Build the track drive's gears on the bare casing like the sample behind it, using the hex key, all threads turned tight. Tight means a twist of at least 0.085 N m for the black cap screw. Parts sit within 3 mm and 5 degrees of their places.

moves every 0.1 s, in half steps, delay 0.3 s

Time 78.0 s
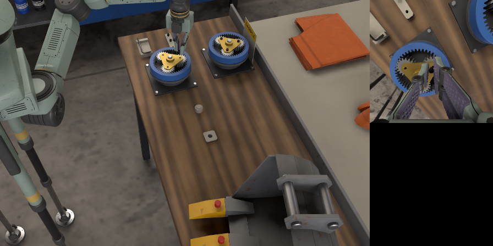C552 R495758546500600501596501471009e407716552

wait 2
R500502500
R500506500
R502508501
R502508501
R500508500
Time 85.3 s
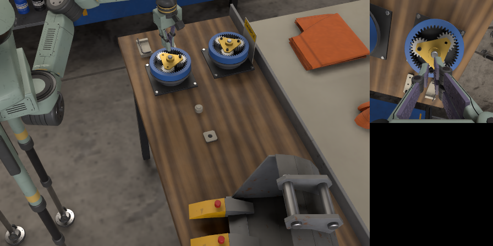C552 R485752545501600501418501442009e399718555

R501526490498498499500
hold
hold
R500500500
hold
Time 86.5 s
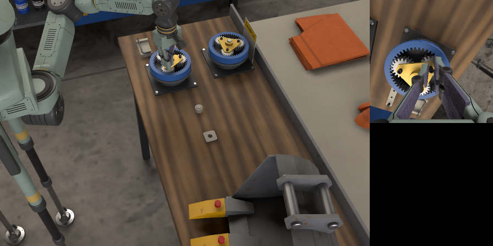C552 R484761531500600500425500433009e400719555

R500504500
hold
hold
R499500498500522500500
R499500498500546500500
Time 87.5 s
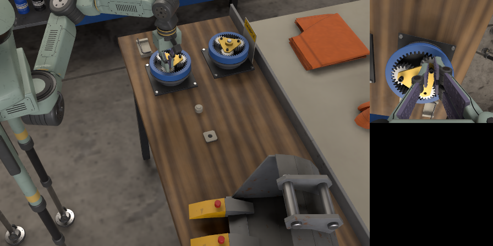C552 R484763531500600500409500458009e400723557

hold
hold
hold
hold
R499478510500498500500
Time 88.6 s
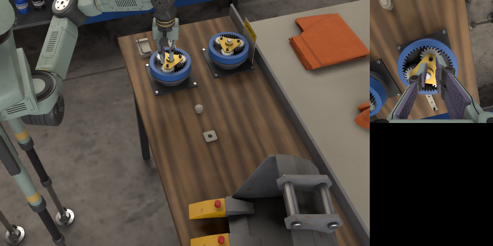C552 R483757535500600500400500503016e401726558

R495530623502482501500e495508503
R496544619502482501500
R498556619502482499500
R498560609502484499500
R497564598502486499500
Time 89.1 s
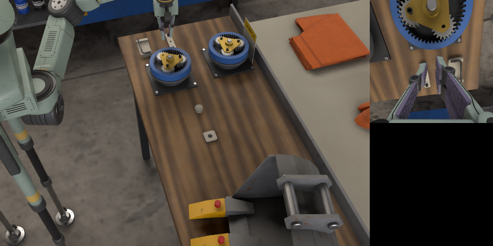C552 R482759570500600499401500485016e398727559

R499558568502490501500
R501546535
R501526511
hold
hold
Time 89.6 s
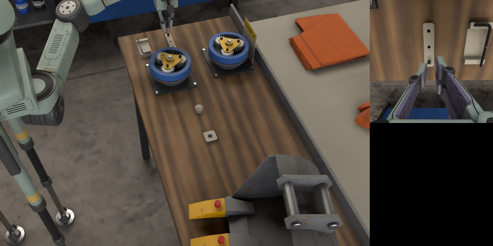C552 R481774597500600499404500471016e402735560

R502500501
hold
R500502500
R500510500
R502520501
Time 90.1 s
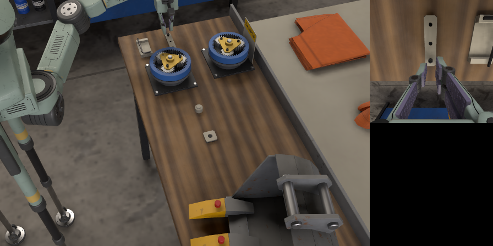C552 R481777598500600500404500471016e402737561

R502524499500498500500
R502520499
R500510500
hold
hold
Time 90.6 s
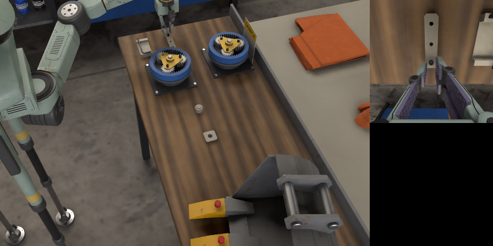C552 R481781598500600500404500471016e401738561

R500500500500500500491
hold
hold
hold
hold
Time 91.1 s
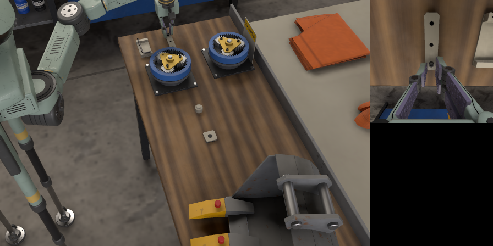C552 R481782598500600500405500470014e401739561

hold
R500500500500500500497
hold
hold
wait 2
R500476492
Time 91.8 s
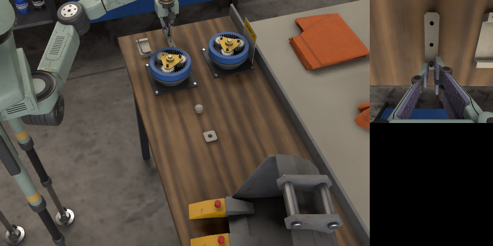C552 R481782598500600500405500470009e401739561

R499452479500496500500
R496440445500486500500
R493446416500478500500
R492448397500474500500
R491450392500472500500
R489454390498472499500
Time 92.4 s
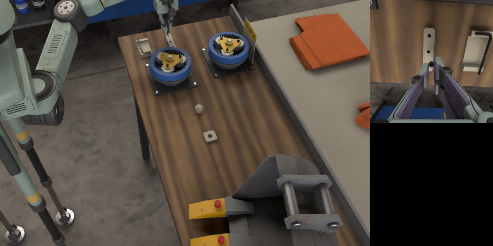C552 R481773590500600500407500464009e400735561

R490458388498472501500
R490464394498474501500
R492472403498476501500
R495496431498482501500
R497514464498490499500
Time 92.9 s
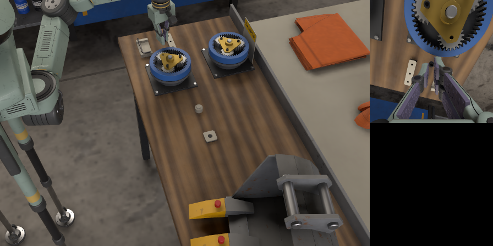C552 R478760561500600501419501442009e392726559

R499518487
hold
hold
hold
R500502500
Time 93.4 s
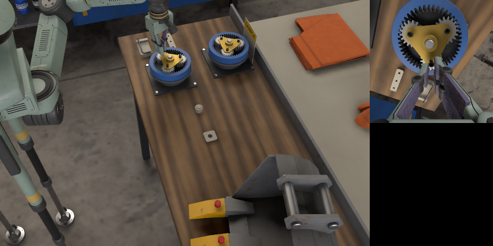C552 R477760549501600501426501433009e390723558

R500506500
R502508501
R502508501
R500508500
R500508500
R500506500
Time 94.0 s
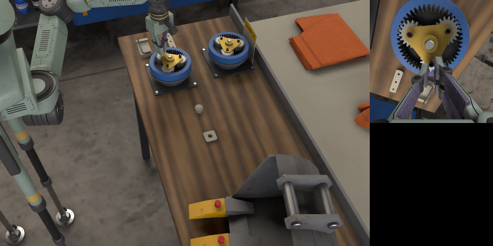C552 R478762549501600500425501433009e391723558

R500504500
hold
R500502500
hold
hold
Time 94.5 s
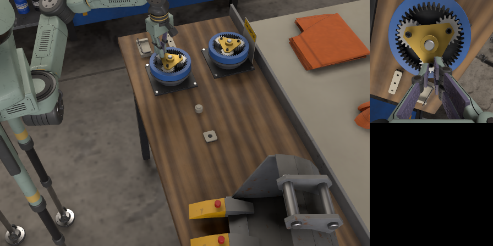C552 R478763549501600500425501433009e390724558

R502502501500522500500
R504502501500546500500
R506502502500570500500
R506502502500584500500
R506502502500582500500e508506502
R506502500500570500507e501488496
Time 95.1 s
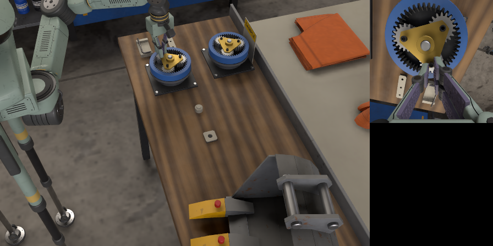C552 R478763549501600500416501446008e391726559

R504502499500540500500
R502502501500514500500
hold
hold
hold
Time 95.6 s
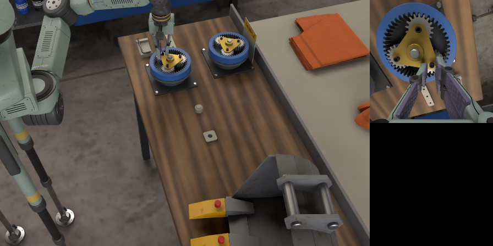C552 R479763549500600500400500504014e393727559

hold
R490476506501498496500
R478456519503492488497
R449464545505482474497
R422496569506474460500
R411528580506470454500
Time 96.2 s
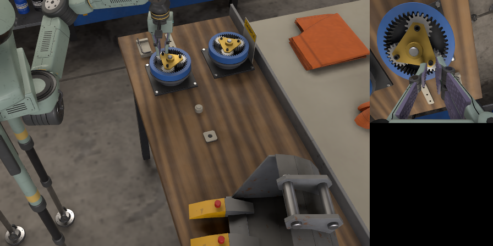C552 R478760550502600501400502504015e392727559

R417552573505472456500
R428570564504476462500
R438574554500480467500
R463566540500486477500
R488548522501494490500
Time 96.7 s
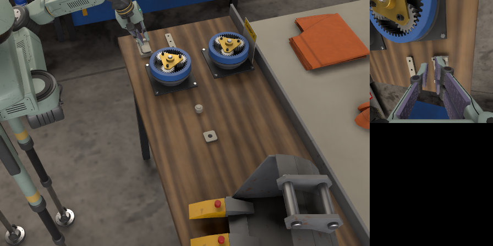C552 R458765568536593511409537483013e356740558

R502526509501498498500
hold
hold
R500500500500500500500
hold
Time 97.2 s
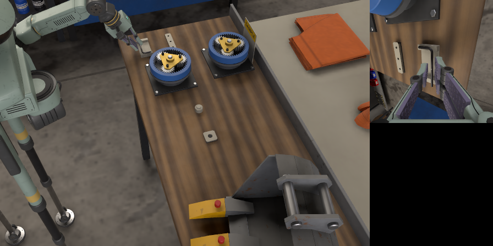C552 R452778575548587514417550475013e340759552

R504510501
R508518502
R512522503
R509518504
R505512503
R502504501
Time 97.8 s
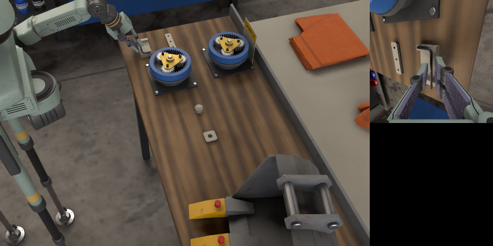C552 R452780576548587514417550475013e340760552

hold
R500498500500498500487
R500500500
R500500500500500500500
hold
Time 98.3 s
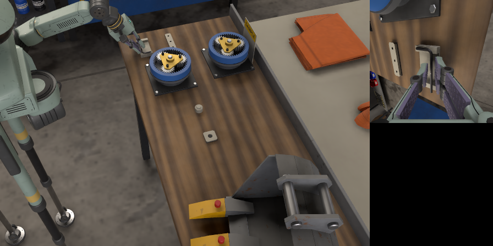C552 R454782576548587514417550475012e341761552

hold
hold
hold
hold
R501474498498486499500
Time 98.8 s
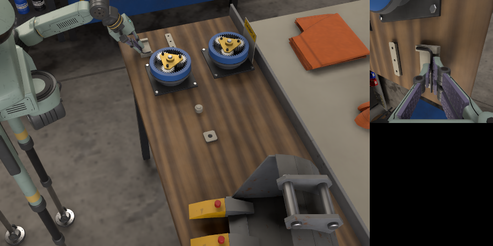C552 R454782576548587515417550475004e341761552

R502450492490472497500
R511440472473458491500
R522442456455448482500
R527444445443442479500
R527448443439444480500
R527454443439444482500
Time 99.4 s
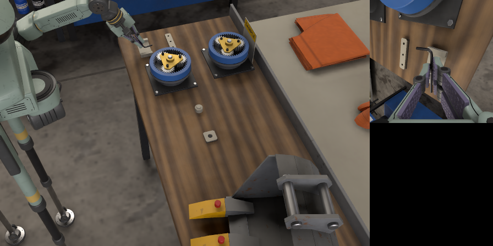C552 R454774574548586516425549456004e342755553

R528458441436444483500
R528462441433446487500
R527466443432448491500e500490500
R527472443431450494500
R526476441429450496500
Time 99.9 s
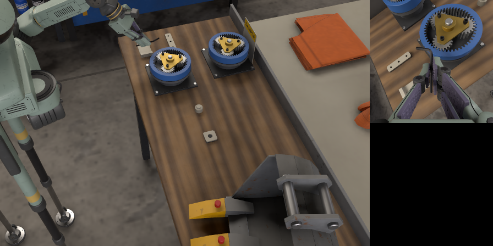C552 R463760557560580496475514404004e345752555

R526482441426452497500
R527486443426454499500
R527490443425456503500
R527494443424458505500
R525498444428464508500
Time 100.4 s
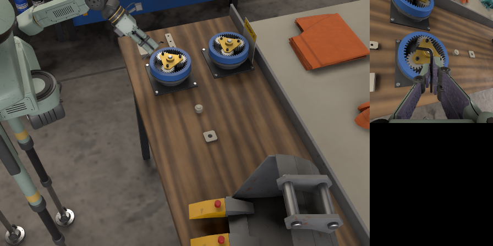C552 R470753541570568478518453414004e345750554

R521502452434470508500
R515510465453478506500
R509516480470486503500
R504512493487494501500
hold
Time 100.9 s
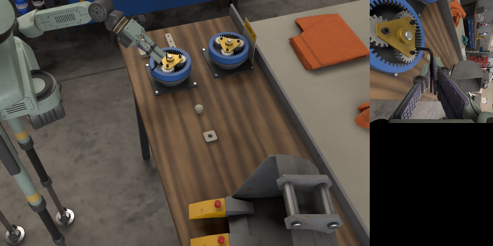C552 R477753527577552463543415469004e345750554

hold
hold
R500504500501500498500
R501508498499500496500
R501508498
R500506500
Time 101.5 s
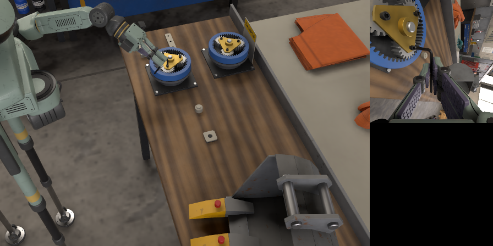C552 R477755525578550462545413478004e344751554

R499504502
R500506500
R500506500
R500508500
hold
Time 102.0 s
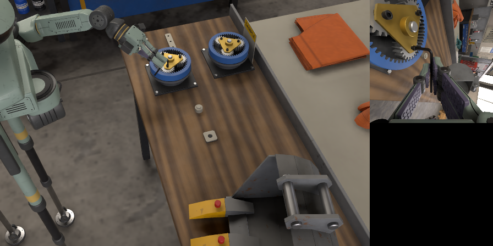C552 R477756525579548462543412479004e343754553

R500500500499500502500
hold
hold
hold
hold
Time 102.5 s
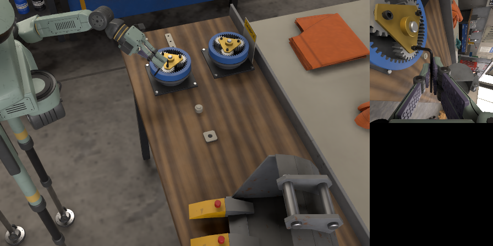C552 R477756525579548462543412479004e343754553

hold
R500496500499500502500
R500492500
R502494501499500502500
hold
R500500500
hold
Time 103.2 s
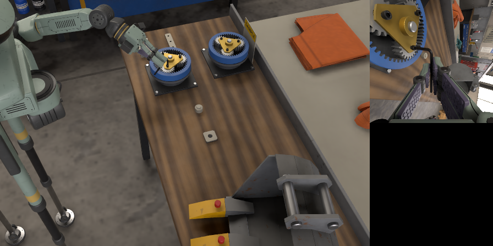C552 R477755525579549462544413479004e343753553

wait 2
R498502499499498498500
R498506499
R500506500
R500504500
R500504500
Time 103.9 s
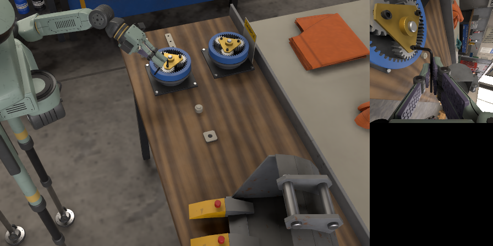C552 R477756525579548462544412480004e343753553

R500506500
R500508500
hold
R500500500500500500500
R502500501499500502500
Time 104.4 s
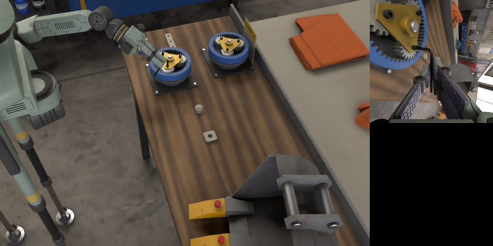C552 R477756525580547463543412480004e342754553

hold
hold
hold
hold
R499496498499502502500
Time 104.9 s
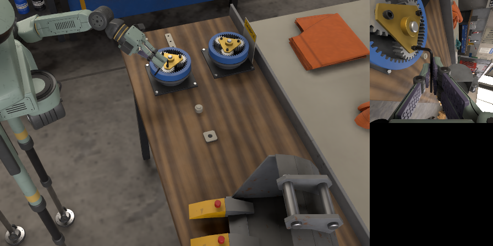C552 R477756525580548463543412480004e342754553

R499494498
R500494500
hold
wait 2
R502500501502494501500
R502502499503484503500
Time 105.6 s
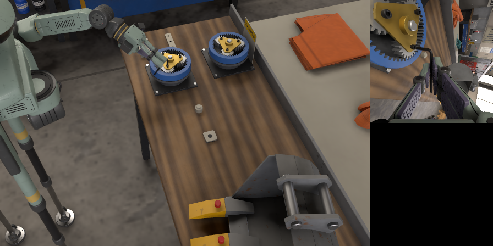C552 R477755525579548462544412480004e343753553

R503502497503482503500
R502504499501490502500
R500506500
hold
R500504500
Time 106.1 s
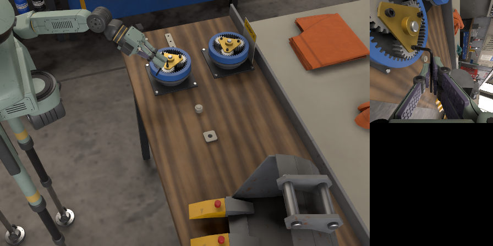C552 R478756525581550470547413482004e341746551

R500504500
R500506500
hold
hold
R500496500
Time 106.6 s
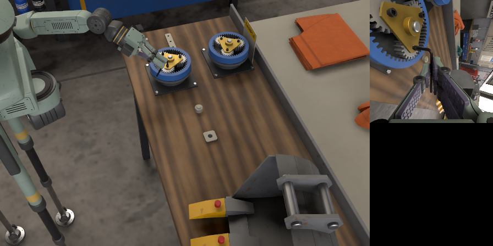C552 R478757525581550470547413482004e340746551

R500488500
R500488500
hold
hold
hold
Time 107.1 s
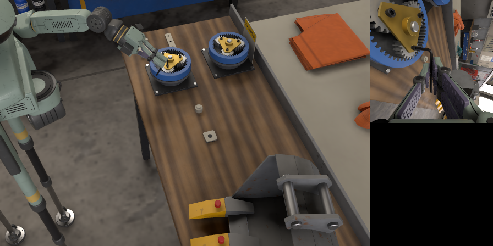C552 R478755525581550470547414482004e340745551

R499500502500506500500
R497502505500520500500
R494504507500530500500
R495506505500524500500
R498506501500512500500
hold
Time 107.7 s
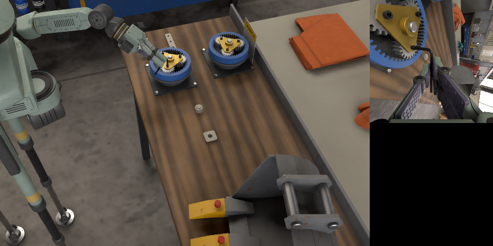C552 R477755526578550463545414478004e342749553

R500504500
R500504500
R500506500
hold
hold
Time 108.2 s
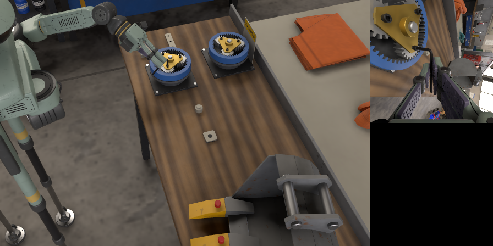C552 R477757526575550456543414474004e346756555

R500496500
R500488500
hold
R500494500
hold
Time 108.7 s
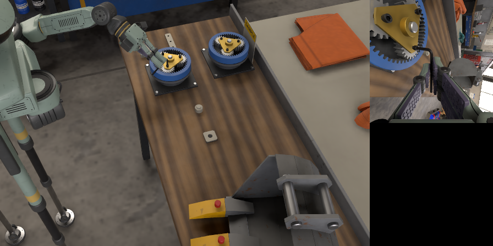C552 R477756526575550456543414474004e346756555

hold
R502502499500492500500
R503504497500484500500
R503504497501486498500
R501504498
R500504500500500500500
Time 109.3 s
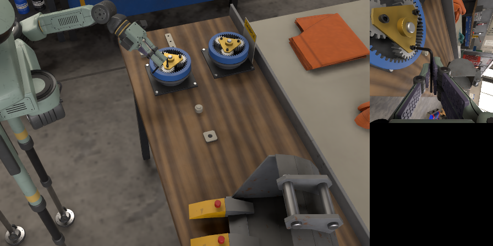C552 R477755526575550458544414475004e345754555

hold
hold
hold
hold
R500502500
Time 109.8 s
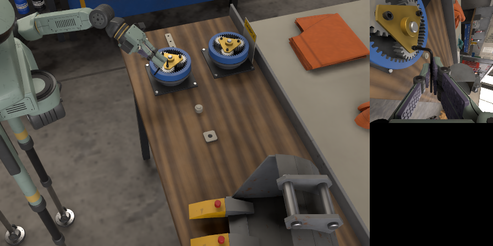C552 R477756525578550463545413478004e343752553

R500504500
R500504500
R500504500
R500504500
hold
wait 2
